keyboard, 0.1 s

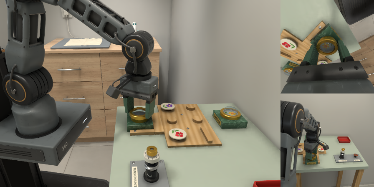R -4 301 531, 1 100 1, -88 0 47, 58. Base. Camera 356, 0 42 91, 100 0 0

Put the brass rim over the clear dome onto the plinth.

> f2 x8
